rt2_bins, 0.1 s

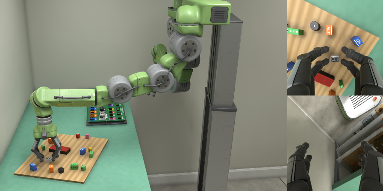R 189 -438 44, 0 0 -100, 50 87 0, 126, tips 18 -74 147, 18 74 147, -18 74 147, -18 -74 147. L 630 376 41, -3 10 -99, 97 26 0, 30, tips 18 23 147, 18 -23 146, -18 -24 146, -18 23 146. Base. Camera 182 1585 805, 4 -93 -37, -100 -5 2

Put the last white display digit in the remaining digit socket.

0 128 128 128 128 128 128 0 128 128 128 128 128 128 128 128 128 128 128 128 128 128 125 128 128 128 217 128 127 128 128 128 128 128 128 128 128 128 128 128 128 128
